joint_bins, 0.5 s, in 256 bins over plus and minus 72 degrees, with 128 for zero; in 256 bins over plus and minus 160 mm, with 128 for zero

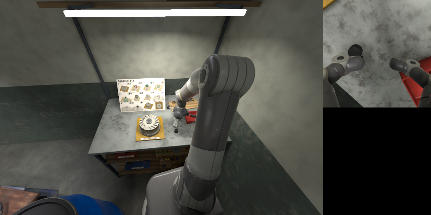R joints 28 21 14 120 -20 45 21, 498 -124 57, 1 -1 -100, 75 -66 1, 42, tips 0 -34 158, 30 124 157, 0 32 160, -30 125 157. Torso joints 631. Camera 19 136 753, 69 -18 -70, -25 -97 0

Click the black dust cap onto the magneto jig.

134 121 136 141 128 122 98 70 128 128 128 128 128 128 128 128 128 128 128 128 128
